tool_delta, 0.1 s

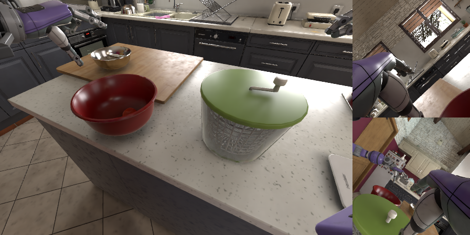R 332 104 292, -64 75 18, -73 -66 17, 96, tips 15 -12 123, 24 104 125, 6 106 125, -10 40 66. L -232 125 431, 29 75 60, -51 65 -57, 96, tips 15 12 123, 24 -106 124, 6 -106 126, -10 -40 66. Camera 391, 0 68 73, 100 0 0

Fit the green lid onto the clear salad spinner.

done
